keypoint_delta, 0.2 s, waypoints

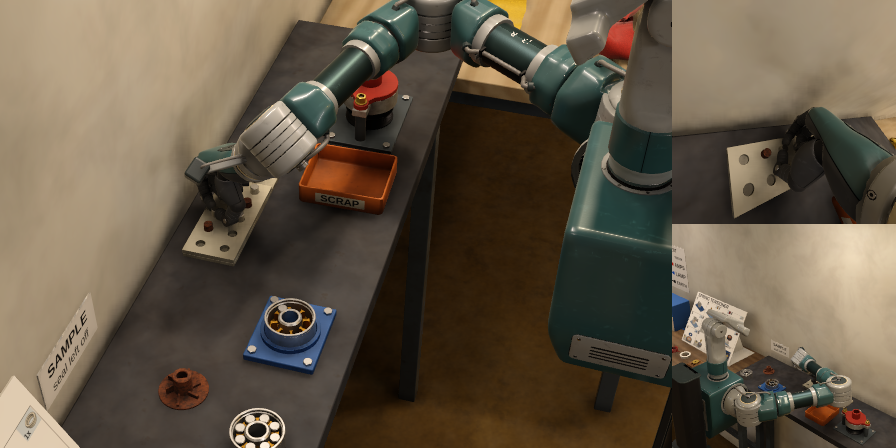R -157 1015 1143, -11 99 -1, -57 -5 82, 1, tips 18 34 106, 18 57 108, 7 44 67, -10 40 60, -21 39 55. Camera 1025, 0 67 74, 100 -1 0

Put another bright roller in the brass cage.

R501486499497501503502501495t500503498i501497498m500500499r500501498l500501498
